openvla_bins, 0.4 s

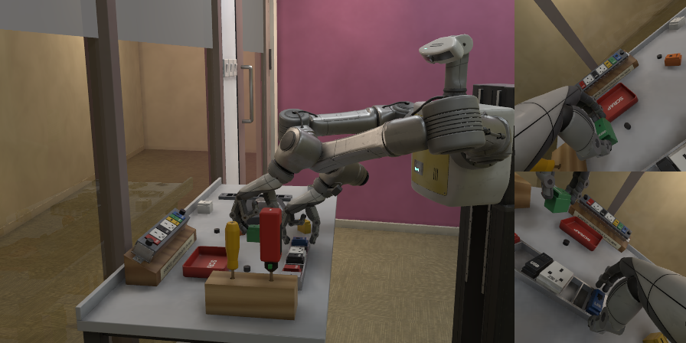R 118 188 1434, 1 98 21, -98 -3 19, 54, tips 13 16 134, 26 86 135, 7 86 136, -11 44 70. L -3 137 1256, 1 98 21, 97 3 -22, 40, tips 14 -22 134, 26 -78 135, 7 -78 136, -12 -47 60. Base. Camera 1325, -2 -98 -21

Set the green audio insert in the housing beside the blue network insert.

127 112 125 128 128 128 133 128 128 128 128 128 128 128 128 128 128 128 128 128 128 128 128 128 128 61 127 128 128 128 128 128 128 128 128 128 128 128 128 128 128
